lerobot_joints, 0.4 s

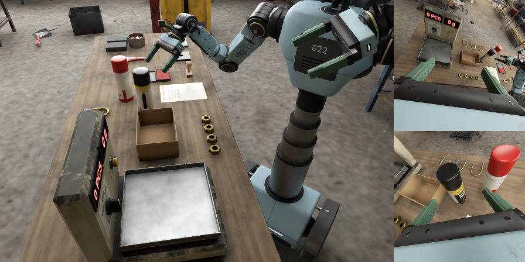R joints -24 30 67 133 -119 85 -5, 276 -559 189, 77 -17 -61, -22 -98 -1, 110. L joints 71 20 -25 126 -108 98 37, 393 36 433, 48 -72 -51, -76 -62 16, 110. Torso joints 279. Camera 1009 189 705, -62 -46 -64, -60 80 0
{"right_j1.pos": -24.1, "right_j2.pos": 30.2, "right_j3.pos": 67.4, "right_j4.pos": 132.8, "right_j5.pos": -118.8, "right_j6.pos": 85.0, "right_j7.pos": -5.2, "right_grip.pos": 100, "left_j1.pos": 71.3, "left_j2.pos": 20.2, "left_j3.pos": -24.8, "left_j4.pos": 126.4, "left_j5.pos": -108.2, "left_j6.pos": 98.0, "left_j7.pos": 37.2, "left_grip.pos": 100, "t1.pos": 278.6}

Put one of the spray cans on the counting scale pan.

{"right_j1.pos": -23.3, "right_j2.pos": 30.3, "right_j3.pos": 64.5, "right_j4.pos": 131.8, "right_j5.pos": -120.9, "right_j6.pos": 83.5, "right_j7.pos": -5.0, "right_grip.pos": 100, "left_j1.pos": 71.3, "left_j2.pos": 20.1, "left_j3.pos": -24.8, "left_j4.pos": 126.4, "left_j5.pos": -108.3, "left_j6.pos": 98.0, "left_j7.pos": 37.2, "left_grip.pos": 100, "t1.pos": 278.5}
